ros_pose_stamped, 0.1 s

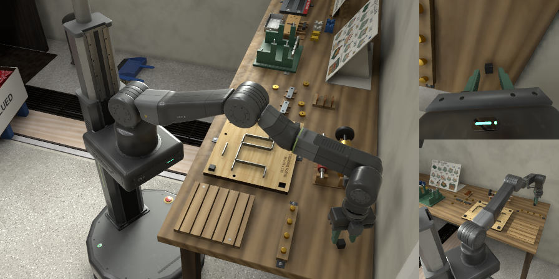R 799 199 28, 0 0 -100, 60 80 0, 42. Base. Camera 1048 -541 1039, -55 49 -68, 67 74 0
pose: {position: {x: 0.7993, y: 0.1987, z: 0.0285}, orientation: {x: -0.317, y: -0.948, z: 0.000, w: 0.002}}
gripper: {position: 0.0417}
base: {forward: 0.0000, left: 0.0000, turn_left: 0.000}

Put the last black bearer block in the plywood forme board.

pose: {position: {x: 0.7990, y: 0.1990, z: 0.0171}, orientation: {x: -0.314, y: -0.949, z: 0.001, w: 0.003}}
base: {forward: -0.0002, left: -0.0001, turn_left: 0.000}
